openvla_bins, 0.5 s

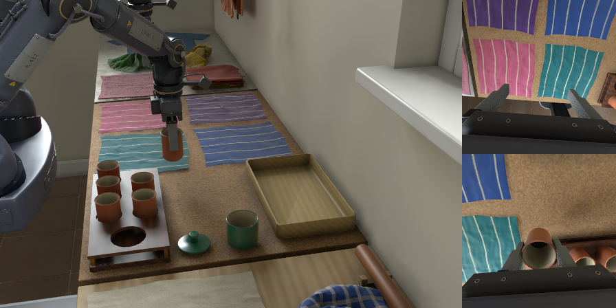R -144 -34 1296, 1 89 45, 19 44 -88, 53. L -249 -284 1524, 1 89 45, 19 44 -88, 110. Base. Camera 676, -1 -89 -45

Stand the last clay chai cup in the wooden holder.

87 139 109 128 128 128 117 128 128 128 128 128 128 255 128 128 128
